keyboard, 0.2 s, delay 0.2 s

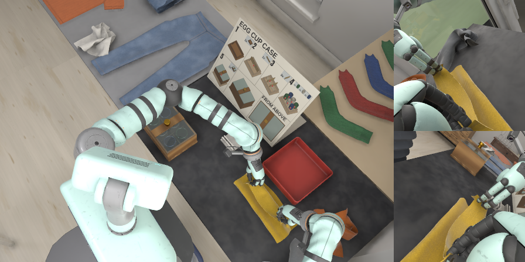R 285 1154 221, -11 99 -8, -57 1 82, 0, tips 15 39 101, 18 48 105, 5 44 103. L 188 1155 361, -11 99 -8, -57 0 82, 0, tips 13 -36 102, 18 -49 104, 4 -48 104. Base. Camera 1228, 0 90 43, 100 0 0

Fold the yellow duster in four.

R> a13 r9 s9 k4 j5 L> a13 r8 s9 k3 j5
